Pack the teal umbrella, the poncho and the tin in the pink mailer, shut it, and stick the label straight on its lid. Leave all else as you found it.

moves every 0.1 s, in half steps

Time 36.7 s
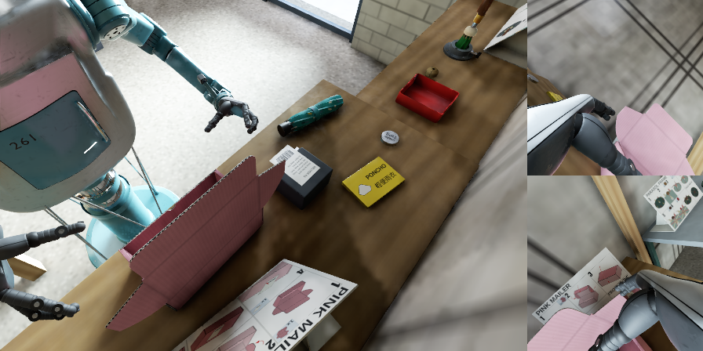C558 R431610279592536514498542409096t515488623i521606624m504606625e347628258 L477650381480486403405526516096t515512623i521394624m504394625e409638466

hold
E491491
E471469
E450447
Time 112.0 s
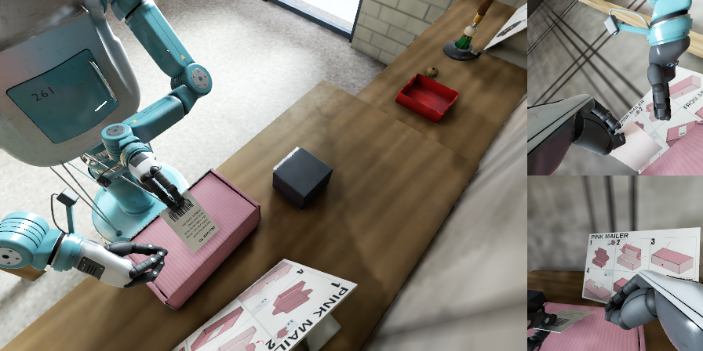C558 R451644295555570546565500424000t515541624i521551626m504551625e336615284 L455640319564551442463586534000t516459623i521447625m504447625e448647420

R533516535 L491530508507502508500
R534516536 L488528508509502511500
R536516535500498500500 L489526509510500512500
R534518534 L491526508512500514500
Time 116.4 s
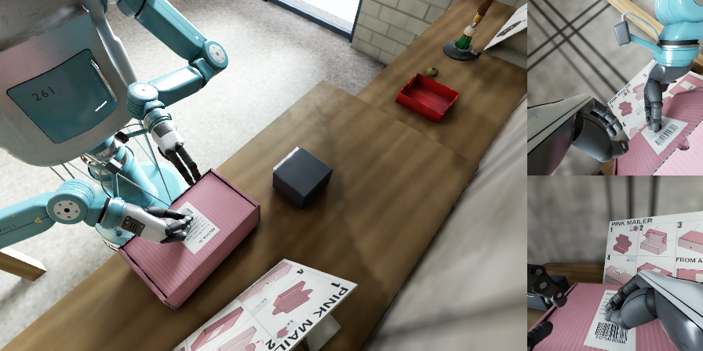C558 R456656319554570547566499425000t515541624i521551626m504551624e345628293 L461644340543573446455569557018t515470624i521437625m504437625e459644442

R470508526 L581468560495530497500
R473508524 L584468560495532497500
R477508520 L584470560492532497500
R481506514 L579472558492530497500
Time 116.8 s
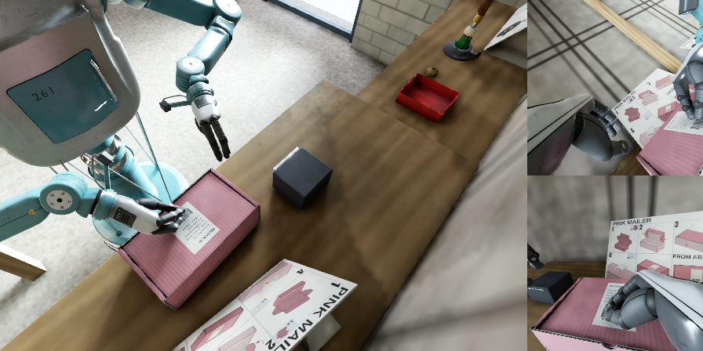C558 R451656324554570547566499425000t515541624i521551626m504551624e341630293 L478637352531569434470573562018t515470624i521437625m504437625e469626468

R488506508 L566476549495524497500
L550482536497518497500
L527490519499510498500
hold
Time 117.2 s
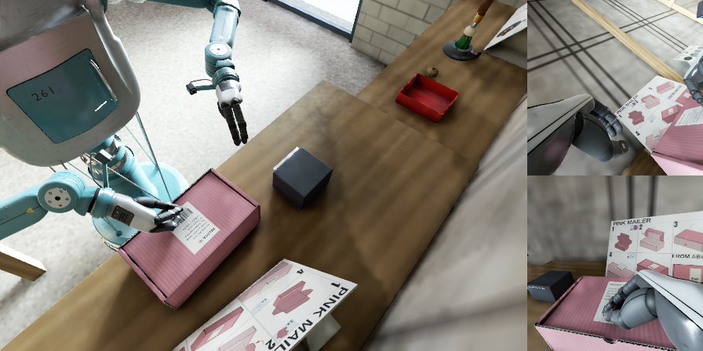C558 R450656324554570547566499425000t515541624i521551626m504551624e340630293 L486633358524567430478574563018t515470624i521437625m504437625e469615480

hold
hold
R498484501t501501499i500500499m500502501e502486490 Lt500506500i500493500m500494500
R495460497t500491500i500510501m499511502 Lt500512500i500488500m500488500
R480446480500502500500t500481501i501517501m500516501 Lt500513500i500487500m500488500
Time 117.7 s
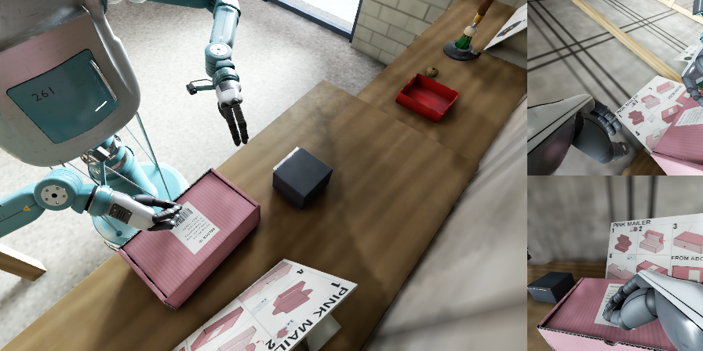C558 R450652324554570547566500425000t515540624i521553625m504554625e340628292 L486634358525567430478574563028t515475624i521431625m504431625e469615480

R459452462498504501500t500479500i500520500m500519500 Li500492500
R441462448498504501500t500485500i500516499m500514499
R433470441500506503500t500493500i499509499m500508500
R429474440500506503500e419452477
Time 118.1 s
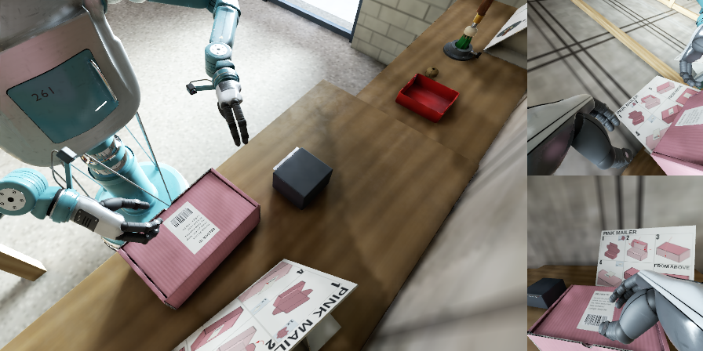C558 R439644314555571544563500422039t515520624i521574625m504573625e329621287 L486633358525567430478574563045t515483624i521423625m504424625e469615480

R431474438498506501500e418446481
R431474438498506501500
R431472438500506503500
R431474438498506504500
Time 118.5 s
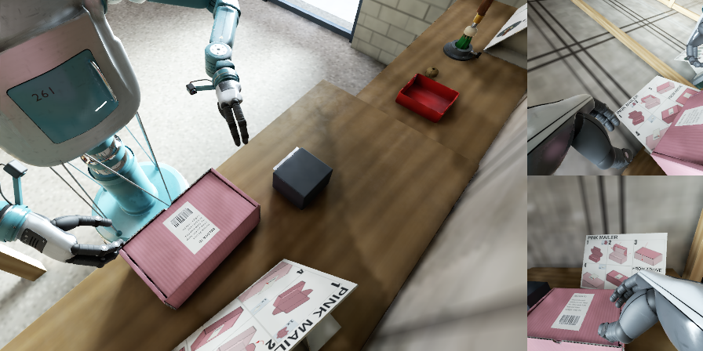C558 R424638301556572541559500419040t515519625i521575625m504574625e311610284 L486633358525567430478574563045t515483624i521423625m504424625e469615480

R433474441497506503500
R444480451498504501500
R460486463
R480492480501502502500
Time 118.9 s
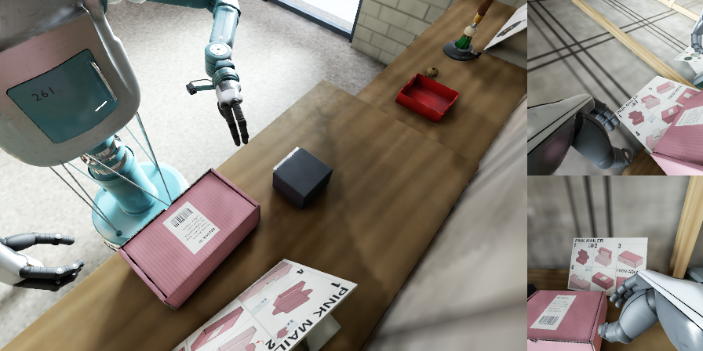C558 R412634291557573539557500418040t515519625i521575625m504574625e298601287 L486633358525567430478574563045t515483624i521423625m504424625e469615480

R493496492
hold
hold
hold
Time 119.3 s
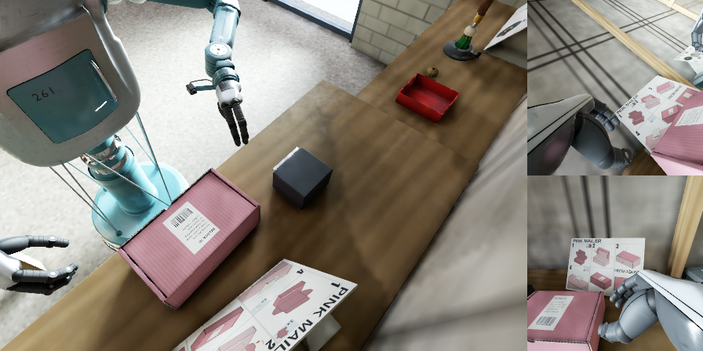C558 R411633290556573539556500417040t515519625i521575625m504574625e297600287 L486633358525567430478574563045t515483624i521423625m504424625e469615480

hold
hold
hold
hold
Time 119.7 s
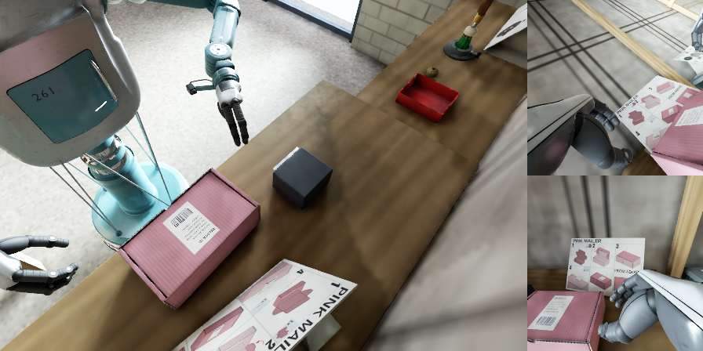C558 R411633290556573539556500417040t515519625i521575625m504574625e297600287 L486633358525567430478574563045t515483624i521423625m504424625e469615480

hold
hold
hold
hold
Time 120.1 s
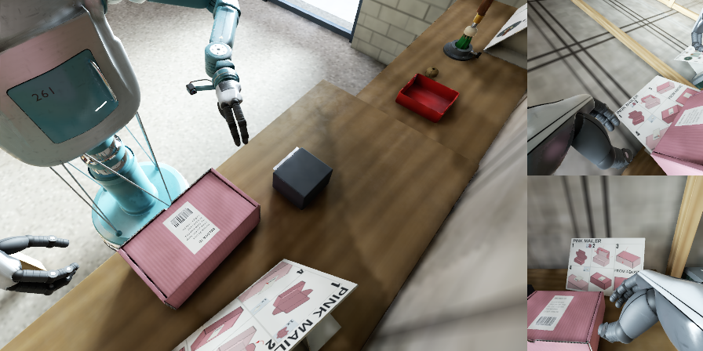C558 R411633290556573539556500417040t515519625i521575625m504574625e297600287 L486633358525567430478574563045t515483624i521423625m504424625e469615480

done
